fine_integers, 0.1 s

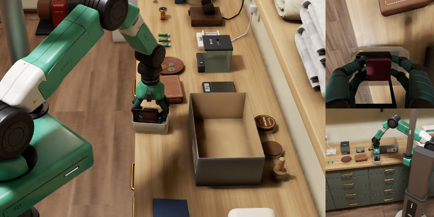R -14 555 36, 0 0 -100, 78 62 0, 48, tips 18 -32 146, 18 32 146, -18 32 146, -18 -32 146. Camera 884 -355 1082, -53 58 -62, 73 68 1
-1397,55476,3559,-13649,-28288,2,4764,1842,-3175,14623,1842,3189,14633,-1842,3178,14638,-1842,-3186,14639

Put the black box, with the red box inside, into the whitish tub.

-1399,55477,3556,-13650,-28287,4,4877,1842,-3375,14623,1842,3389,14633,-1842,3378,14638,-1842,-3386,14639
